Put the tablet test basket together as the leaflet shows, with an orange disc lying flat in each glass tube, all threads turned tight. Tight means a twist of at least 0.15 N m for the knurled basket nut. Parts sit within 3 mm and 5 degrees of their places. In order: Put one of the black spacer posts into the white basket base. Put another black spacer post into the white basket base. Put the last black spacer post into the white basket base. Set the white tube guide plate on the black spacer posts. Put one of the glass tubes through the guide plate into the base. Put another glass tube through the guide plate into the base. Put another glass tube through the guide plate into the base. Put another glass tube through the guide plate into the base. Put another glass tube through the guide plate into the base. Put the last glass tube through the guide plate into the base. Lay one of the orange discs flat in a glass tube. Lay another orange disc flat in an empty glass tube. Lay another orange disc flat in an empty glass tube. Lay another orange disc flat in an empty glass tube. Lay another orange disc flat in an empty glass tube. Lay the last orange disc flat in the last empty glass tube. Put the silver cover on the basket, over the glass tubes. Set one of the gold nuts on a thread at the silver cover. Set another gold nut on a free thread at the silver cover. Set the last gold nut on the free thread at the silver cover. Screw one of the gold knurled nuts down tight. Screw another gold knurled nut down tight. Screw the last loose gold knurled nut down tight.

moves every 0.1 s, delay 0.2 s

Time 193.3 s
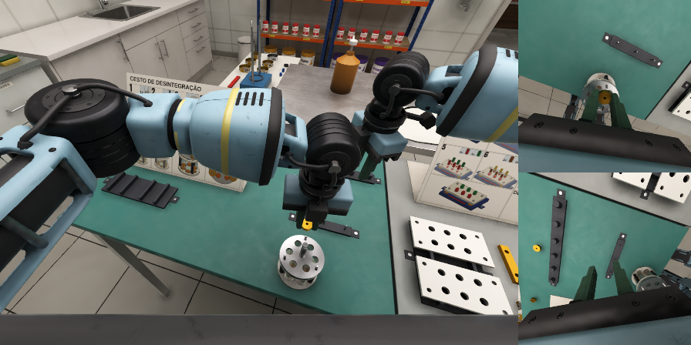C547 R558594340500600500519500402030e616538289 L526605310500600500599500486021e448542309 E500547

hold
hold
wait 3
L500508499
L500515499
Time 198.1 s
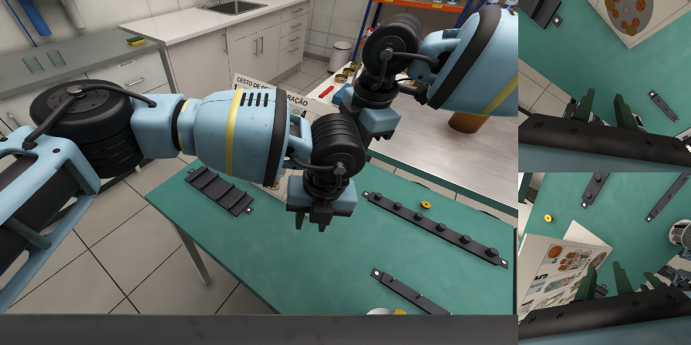C547 R550582339501600500519499402030e610532292 L527605309500600500599500487036e449542308 E500547

B509496520
B518494538
B526492552
L499502505499500500500 B529492557
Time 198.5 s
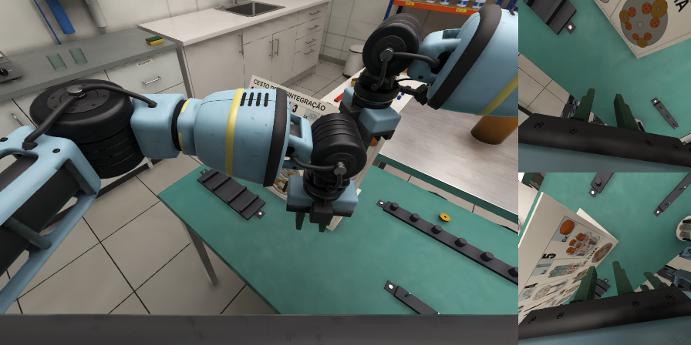C547 R550581340500600500519500402030e610532294 L527605309500600501599500487036e449542310 E500547

B527492554
B521494542
B512496525
hold
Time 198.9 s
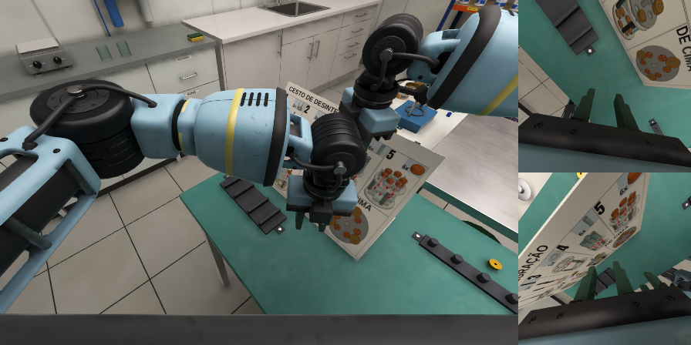C547 R550582339500600499519499402030e610532292 L527605309500600500599500487036e449542307 E500547

hold
hold
hold
hold
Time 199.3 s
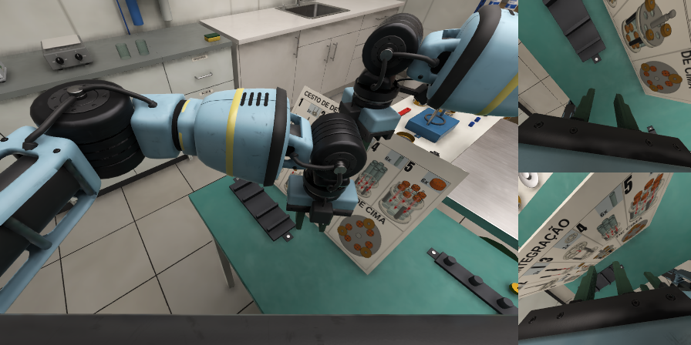C547 R550582340501600500519500402030e610532293 L527605309500600500599500487036e449542308 E500547

R501488501500500500506
R505473500
R515463501
R527462503
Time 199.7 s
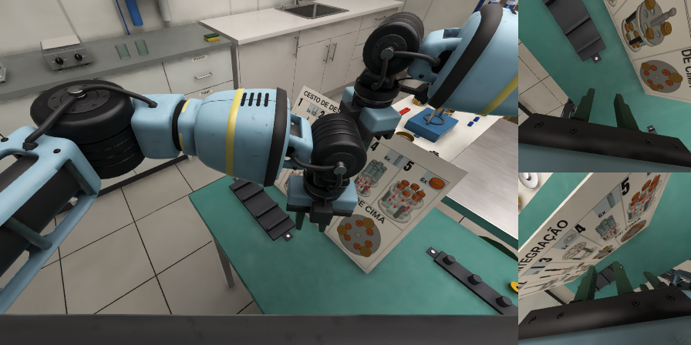C547 R550580339500600500519500402031e610531292 L527605309500600500599500487036e449542308 E500547

R539471505
R548484506
R553496505
R553503505e521504481
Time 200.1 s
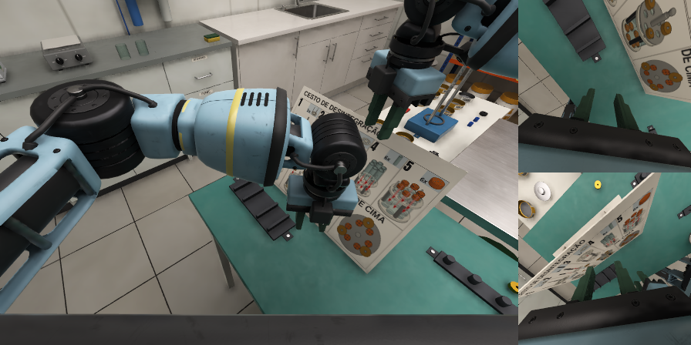C547 R561565341500600500520500402036e615526288 L527605309500600500599500487036e450542309 E500547

R552511505e519506482
R550517506
R547527505
R542532504
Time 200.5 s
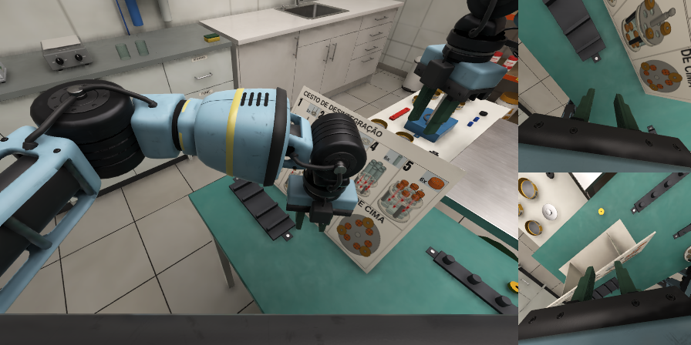C547 R584566343500600500520500402036e624529280 L527605309500600500599500487036e449542309 E500547

R537538504
R532543503
R525547502500500500500
R520549502
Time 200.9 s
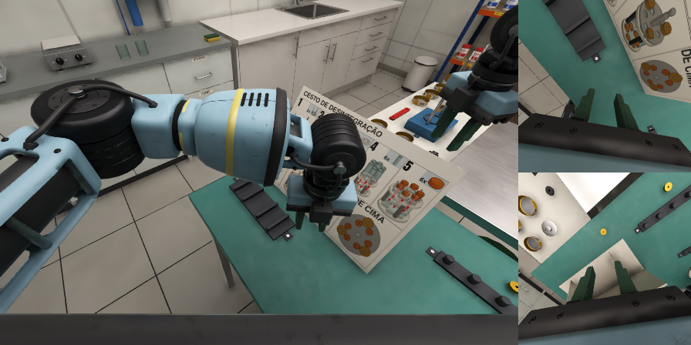C547 R603580345500600500519500402036e630536274 L527605309500600500599500487036e449542309 E500547

R516550502e503514497
R512552501
R508553500
R505551500
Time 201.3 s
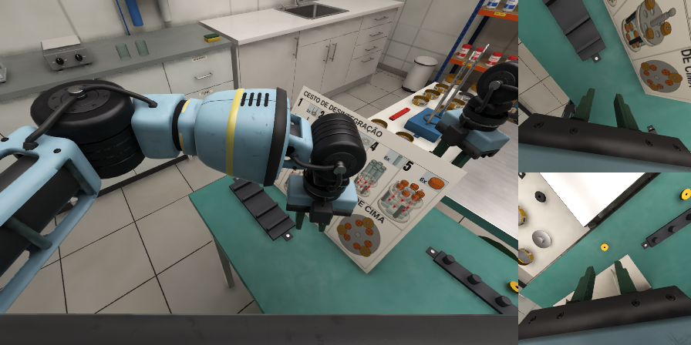C547 R612601346500600500519500402036e632543272 L527605309500600500599500487036e449542308 E500547

R503546500
R501539500
R500525500
R500513500
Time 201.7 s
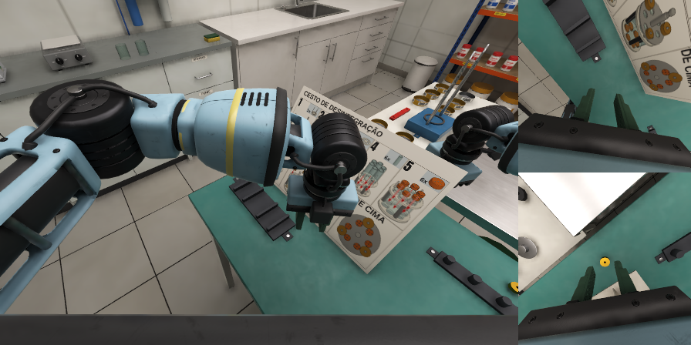C547 R615623346500600500519500402036e631551273 L527605309500600500599500487036e449542308 E500547

R500506500
R500505500
hold
hold
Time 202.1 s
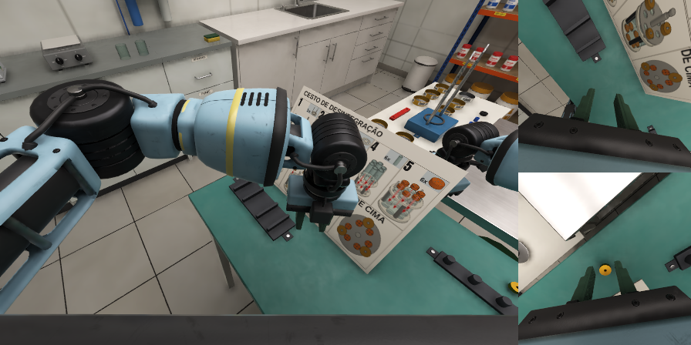C547 R615631346500600500519500402036e630554274 L527605309500600500599500487036e449542308 E500547

hold
hold
hold
R494503499500503500500
R489506499500506500500
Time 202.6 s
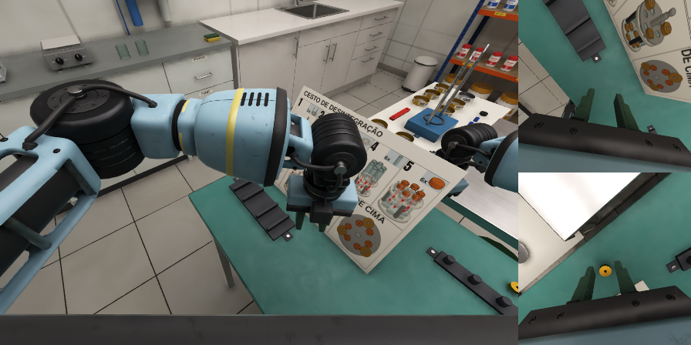C547 R615632346500600500519500402036e630554274 L527605309500600500599500487036e449542308 E500547

R489511500500505500500
R493514500500504500500
R497512499
R500507500
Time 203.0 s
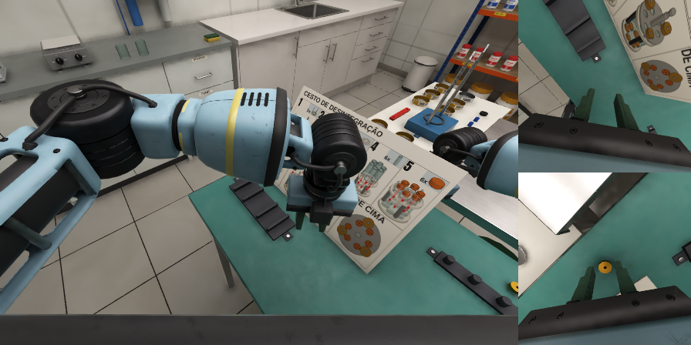C547 R611635346500600500513500401036e629555275 L527605309500600500599500487036e449542308 E500547

hold
hold
hold
R500500499500500500464
hold
